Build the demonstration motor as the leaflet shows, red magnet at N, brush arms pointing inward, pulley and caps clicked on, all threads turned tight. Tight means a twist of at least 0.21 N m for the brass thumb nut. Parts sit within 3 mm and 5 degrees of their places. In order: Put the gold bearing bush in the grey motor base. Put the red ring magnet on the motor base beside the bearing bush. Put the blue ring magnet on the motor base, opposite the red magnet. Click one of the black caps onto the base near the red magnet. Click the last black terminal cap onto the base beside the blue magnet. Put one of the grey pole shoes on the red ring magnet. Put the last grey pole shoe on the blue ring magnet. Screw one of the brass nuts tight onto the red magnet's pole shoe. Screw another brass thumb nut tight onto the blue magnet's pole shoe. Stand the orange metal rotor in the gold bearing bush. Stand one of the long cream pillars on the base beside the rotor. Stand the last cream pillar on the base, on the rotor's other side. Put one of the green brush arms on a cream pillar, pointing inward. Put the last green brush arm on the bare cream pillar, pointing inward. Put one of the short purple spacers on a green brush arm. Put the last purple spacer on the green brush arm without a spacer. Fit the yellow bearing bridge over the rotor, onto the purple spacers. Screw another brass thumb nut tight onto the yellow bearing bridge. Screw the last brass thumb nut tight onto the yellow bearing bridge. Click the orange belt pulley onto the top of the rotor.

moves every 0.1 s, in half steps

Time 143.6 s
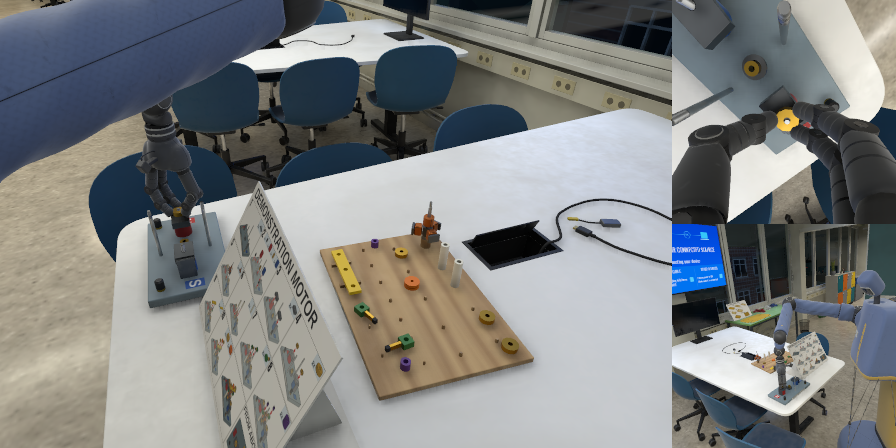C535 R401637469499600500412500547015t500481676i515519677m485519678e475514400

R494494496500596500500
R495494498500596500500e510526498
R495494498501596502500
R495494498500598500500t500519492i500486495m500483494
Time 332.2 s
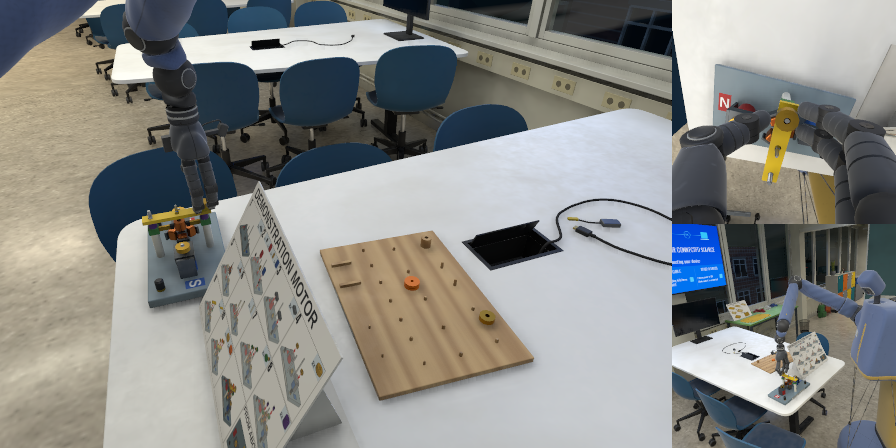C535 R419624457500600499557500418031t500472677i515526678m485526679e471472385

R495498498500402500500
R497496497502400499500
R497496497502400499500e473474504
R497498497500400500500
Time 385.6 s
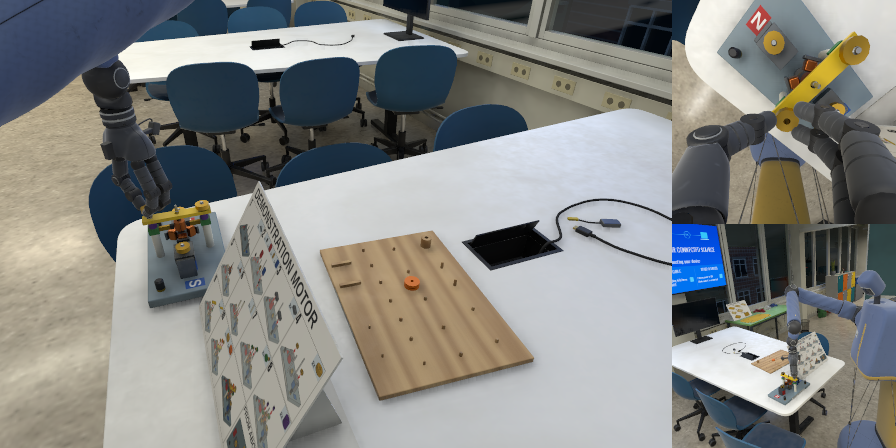C535 R393621448503600497587496451018t500480676i515520677m485520677e471489395

hold
R499506498503500503500t500515494i500487495m500487495
R499516498505506506500t500517493i500485495m500485495
R499512498504538505500t500518492m500484494
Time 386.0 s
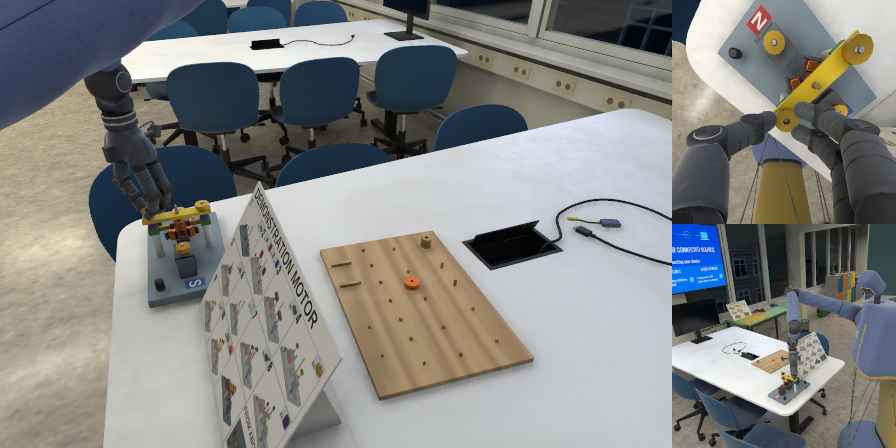C535 R393623448500600499586499449017t500480676i515520677m485520677e474491394

R500504500501574502500e517528499
R500500500500594500500t500519492m500486495
R500500500500598500500e516524497
R500500500500596500500
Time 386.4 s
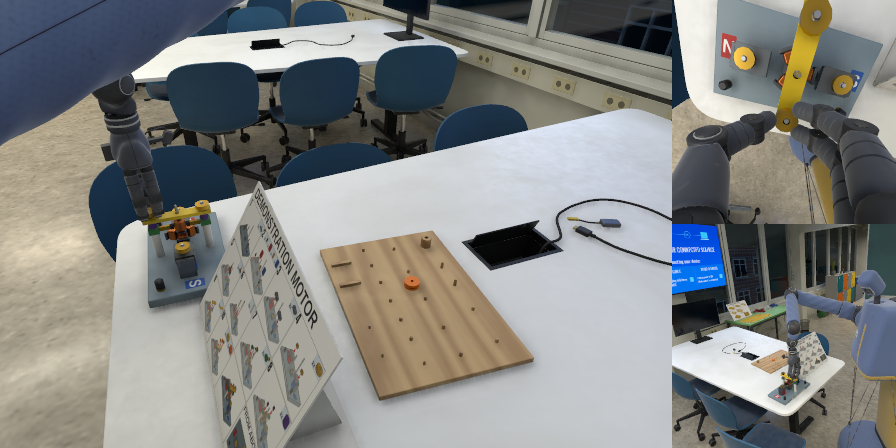C535 R393624448500600500542500409017t500480676i515519677m485519677e476496394

R502500499500598500500
R502500499500596500500e516526497
R501500497500598500500
R501500497500598500500
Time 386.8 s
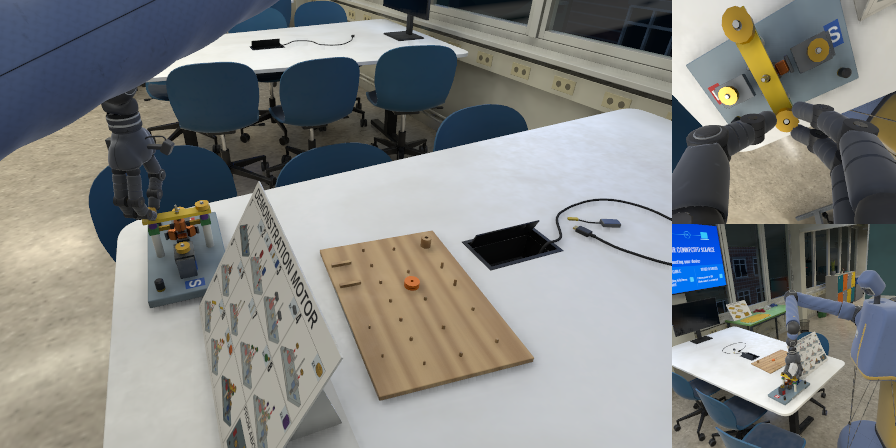C535 R394624448499600499474499403017t500480676i515519677m485519677e479501393

R501500497500598500500e509526500
R501500497500596500500
R500500496500596500500
R498500496500594500500e508520498
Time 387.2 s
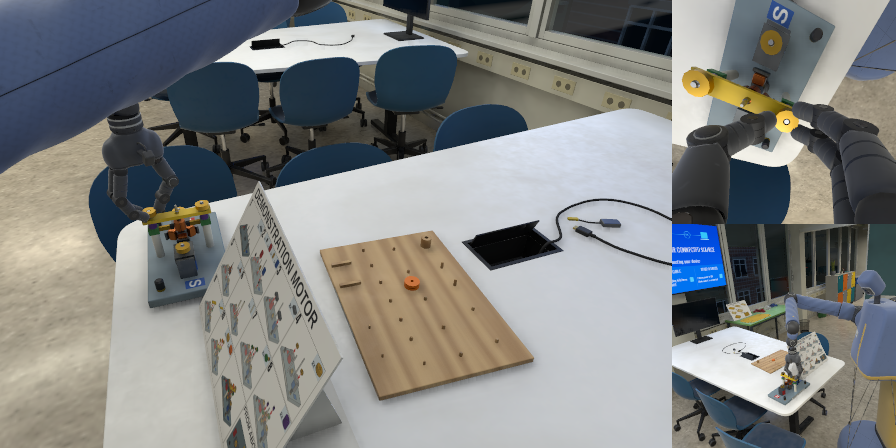C535 R394624448499600500418499443017t500480676i515519677m485520677e481506393

R498500496499594498500e496484500
R498500496499594498500e491476500
R498500496500596500500
R498500496500596500500e508518498
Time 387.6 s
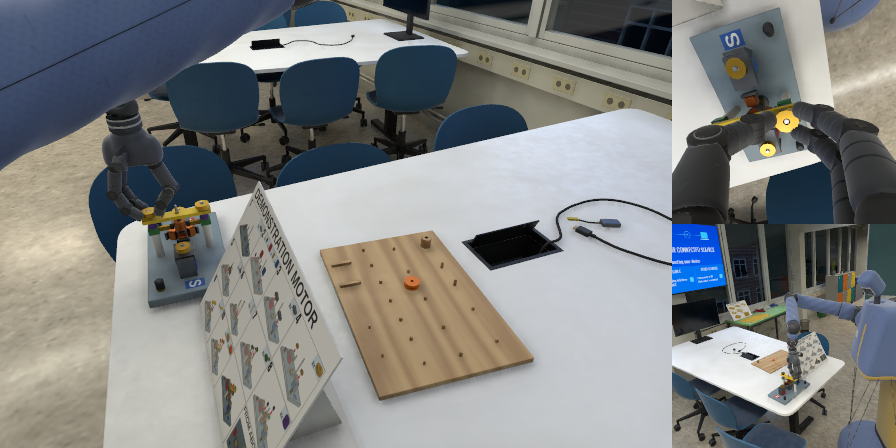C535 R394624447499600500400499508017t500480676i515519677m485519677e481504392

R498500496500598500500
R497500497499594498500
R497500497500594500500t500516494i500488496m500487496e496492500
R497500497500592500500t500507498i500495499m500495499e491474500
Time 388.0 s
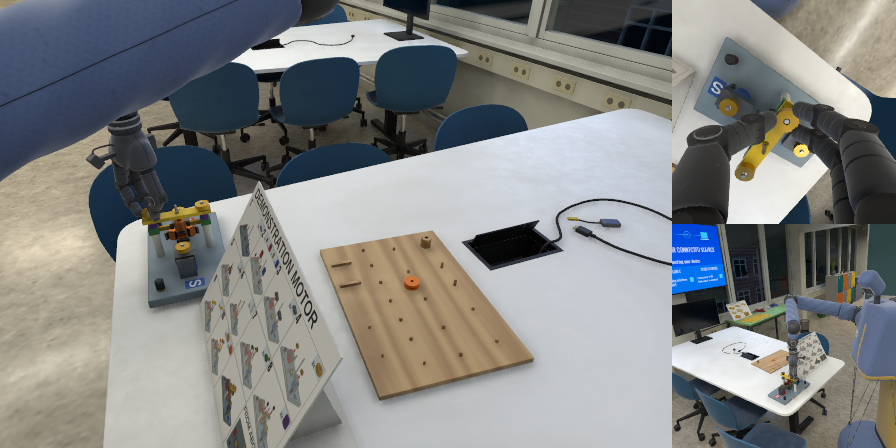C535 R394624447499600500428500570017t500480676i515519677m485520677e481506393

R497500497500596500500t500499500i500501500m500501500
R497500499500596500500t500498500i500502500m500502500e504514500
R497500499500594500500t500497500i500503500m500503500
R496498500500564500500t500497500i500503500m500503500
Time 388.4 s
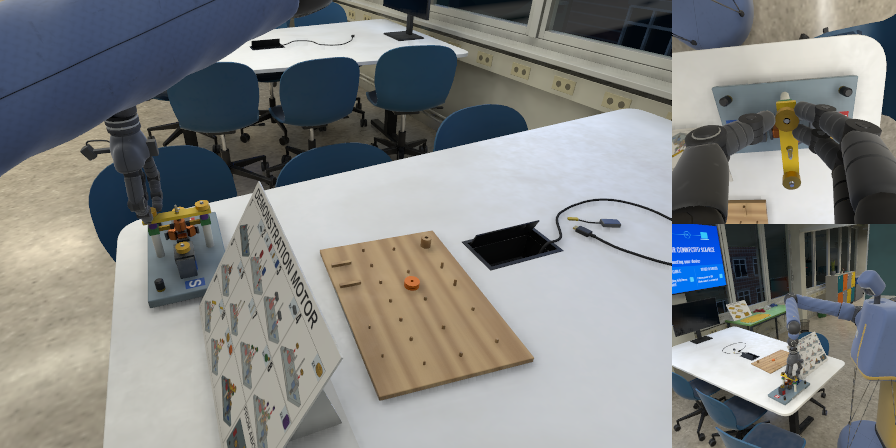C535 R394624447500600500489500599022t500477676i515522677m485522678e481506393

R497498499500528500500
hold
hold
hold
hold
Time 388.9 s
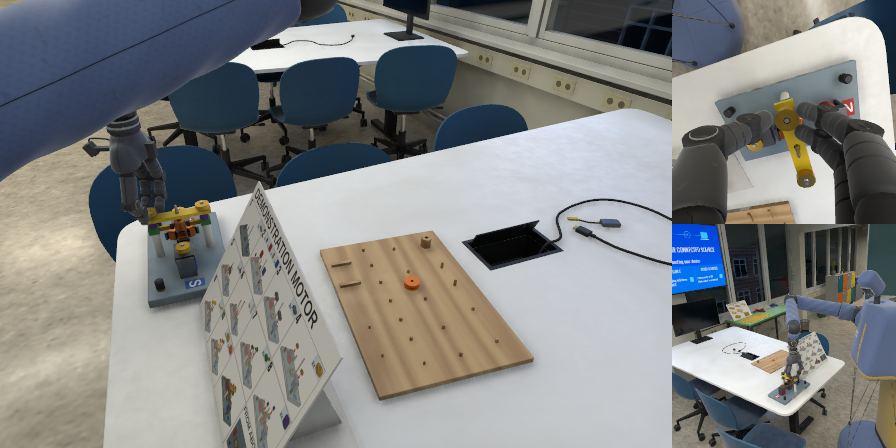C535 R394624446500600500501500600026t500475676i515524677m485524678e481507393

R497496499499460498500
R498496501499420498500e496484500
R498496501500402500500
R498496501500402500500t500499500i500501500e495482498
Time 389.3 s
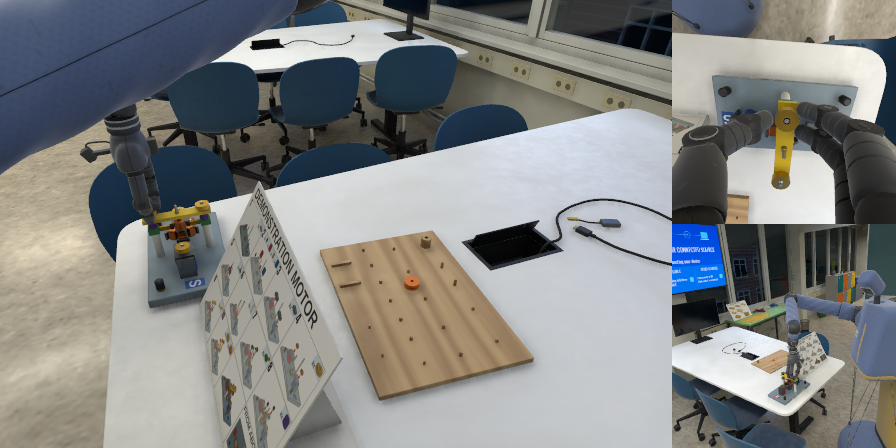C535 R394624447500600500457500590026t500475676i515524677m485524678e480504393

R501496502500400500500t500498500m500501500
R501498502500400500500e494476496
R498498501500402500500t500498500i500501500
R498496501501402497500m500501500
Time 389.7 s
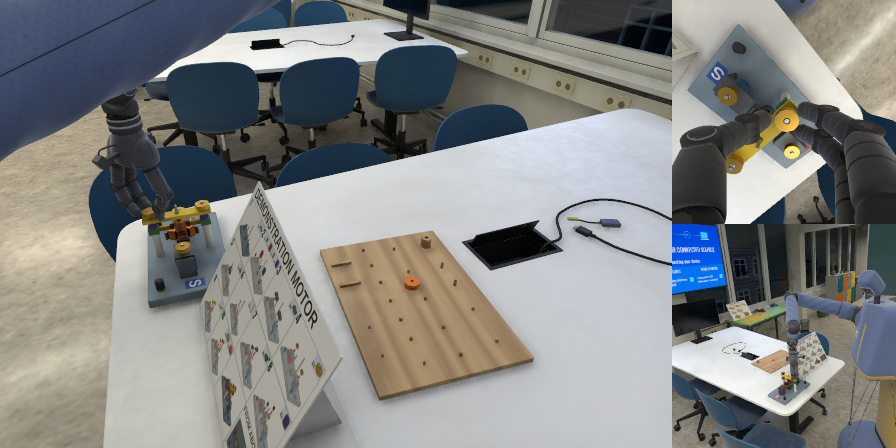C535 R394624447499600500408500539029t500473676i515525677m485525678e479499393

R497498503501402497500e494484501
R497498503500400500500
R499498503500400500500e490478498
R498498501500400500500
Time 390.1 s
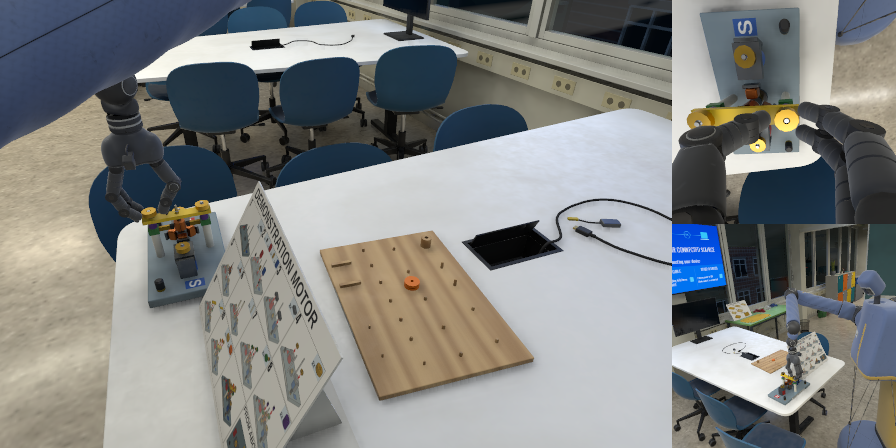C535 R394624448499600500405499469031t500473676i515525678m485526678e477495393

R496496502501400497500
R495496503502402499500e487478501
R494498501500402500500
R496498500500400500500
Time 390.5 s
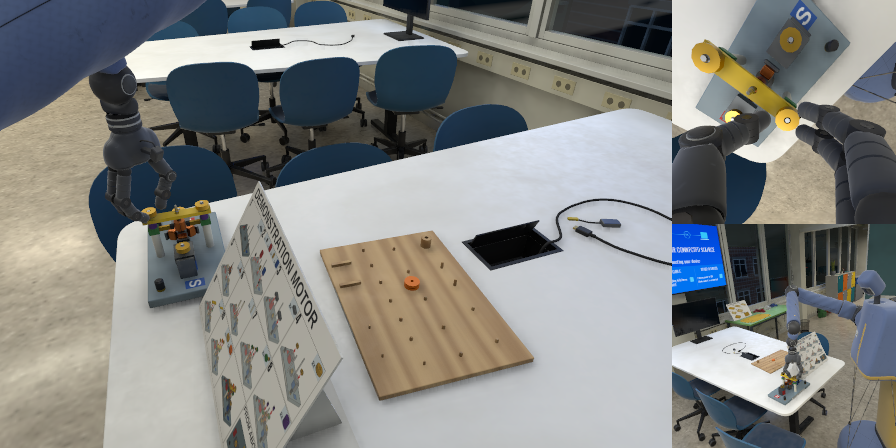C535 R394623448500600500450500413031t500473676i515526678m485526678e474489393

R496498500499402498500e486480502
R496496500499402498500e481472502
R494498501500402500500
R496498500500400500500e488476497
